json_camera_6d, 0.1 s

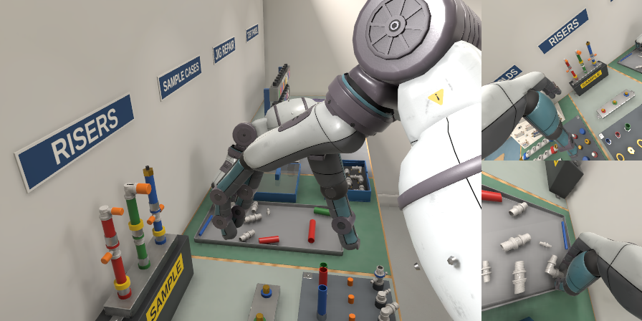R -43 146 1342, 6 79 61, -74 44 -50, 10, tips 21 36 153, 23 78 154, 9 54 93. L 58 81 462, 6 91 42, 94 9 -32, 119, tips 21 14 152, 30 -130 154, 6 -130 154. Base. Camera 714, -6 -91 -41
{"right": {"position": [-0.043, 0.146, 1.342], "rotation": [0.670, 0.417, -0.615, -0.740, 0.445, -0.505], "gripper": 0.010, "thumb": [0.021, 0.036, 0.153], "index": [0.023, 0.078, 0.154], "middle": [0.009, 0.054, 0.093]}, "left": {"position": [0.058, 0.081, 0.462], "rotation": [0.331, -0.413, 0.848, 0.942, 0.089, -0.324], "gripper": 0.119, "thumb": [0.021, 0.014, 0.152], "index": [0.030, -0.130, 0.154], "middle": [0.006, -0.130, 0.154]}, "base": [0.000, 0.000, 0.000]}

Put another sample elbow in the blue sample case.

{"right": {"position": [-0.041, 0.149, 1.345], "rotation": [0.671, 0.414, -0.615, -0.738, 0.449, -0.503], "gripper": 0.011, "thumb": [0.021, 0.036, 0.153], "index": [0.023, 0.080, 0.155], "middle": [0.008, 0.054, 0.092]}, "left": {"position": [0.058, 0.081, 0.463], "rotation": [0.331, -0.412, 0.849, 0.942, 0.089, -0.325], "gripper": 0.119, "thumb": [0.022, 0.014, 0.152], "index": [0.030, -0.130, 0.154], "middle": [0.006, -0.130, 0.154]}, "base": [0.000, 0.000, 0.000]}
